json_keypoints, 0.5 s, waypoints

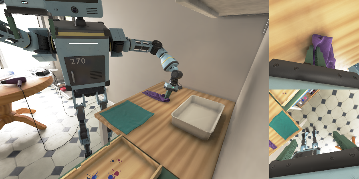R 391 -184 492, 0 0 -100, 0 -100 0, 110. L 294 590 22, -6 -28 -96, -18 -94 29, 8. Base. Camera 1036 -36 510, -83 37 -41, 39 92 2
{"right": {"points": [390.8, -184.3, 611.7, 391.0, -119.0, 491.9, 391.1, -249.0, 491.5]}, "left": {"points": [301.1, 624.2, 137.1, 291.7, 577.3, 26.2, 296.6, 603.2, 18.2]}, "base": [0.0, 0.0, 0.000]}

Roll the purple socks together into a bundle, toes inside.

{"right": {"points": [391.5, -183.3, 612.0, 391.6, -118.3, 492.0, 391.4, -248.3, 492.1]}, "left": {"points": [243.9, 585.3, 187.7, 254.3, 559.1, 70.6, 269.0, 573.3, 70.5]}, "base": [0.1, -0.2, 0.000]}
